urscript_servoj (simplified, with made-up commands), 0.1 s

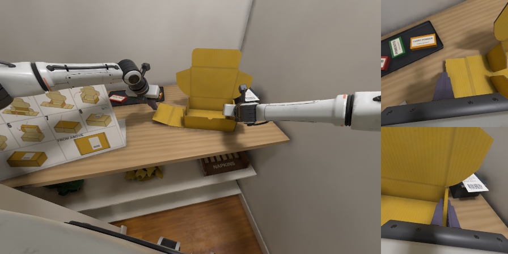R joints 99 15 -126 80 -144 44 -80, 717 -75 889, 82 8 -57, 10 -99 0, 9. L joints 101 49 -111 86 77 -59 49, 637 321 897, 47 5 -88, 10 -99 -1, 0. Torso joints 324. Base. Head 13 45. Camera 149 18 1295, 69 16 -71, 22 -98 0
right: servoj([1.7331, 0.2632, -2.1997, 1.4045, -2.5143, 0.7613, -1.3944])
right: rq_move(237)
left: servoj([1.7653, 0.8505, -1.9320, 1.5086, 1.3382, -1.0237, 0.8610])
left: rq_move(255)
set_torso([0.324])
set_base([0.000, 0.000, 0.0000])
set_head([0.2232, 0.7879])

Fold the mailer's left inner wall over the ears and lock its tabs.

right: servoj([1.7284, 0.2584, -2.1980, 1.3986, -2.5117, 0.7579, -1.3917])
right: rq_move(254)
left: servoj([1.7899, 0.8265, -1.9082, 1.5129, 1.3593, -1.0640, 0.8694])
set_base([0.000, 0.000, 0.0001])
